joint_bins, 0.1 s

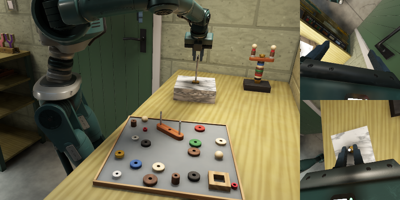R joints 101 23 -111 82 -68 47 -19, 558 -7 179, 18 47 -87, 94 -35 1, 18. L joints -5 111 21 122 116 -91 37, 330 350 305, 0 0 -100, 0 100 0, 110. Torso joints 455. Base. Camera 220 -1041 436, 11 91 -40, 99 -12 1

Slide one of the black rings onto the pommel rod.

129 131 128 131 128 128 128 42 128 128 128 128 128 128 128 255 128 128 128 128
